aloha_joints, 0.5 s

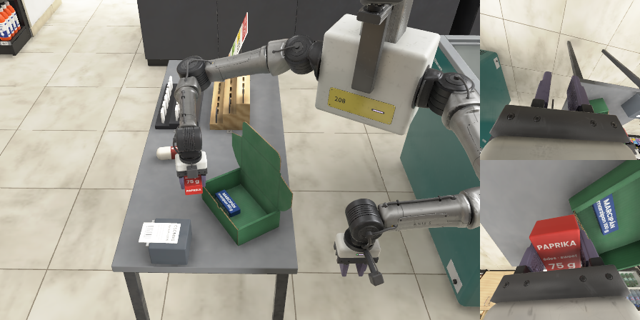R joints 50 66 -62 108 73 -86 -2, 458 -391 119, 0 0 -100, -65 76 0, 56. L joints 85 36 -94 92 86 -84 -91, 563 175 188, 0 0 -100, 53 -85 0, 30. Torso joints 370. Base. Camera 1285 287 1108, -65 -39 -65, -52 85 0
[1.490, 0.625, -1.638, 1.610, 1.502, -1.462, -1.587, 0.32, 0.866, 1.157, -1.074, 1.877, 1.266, -1.500, -0.042, 0.59, 0.370, 0.000, 0.000, 0.000]

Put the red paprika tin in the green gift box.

[1.491, 0.626, -1.638, 1.611, 1.502, -1.462, -1.587, 0.32, 0.925, 0.951, -1.106, 2.008, 1.212, -1.647, 0.067, 0.56, 0.370, 0.000, 0.000, 0.000]
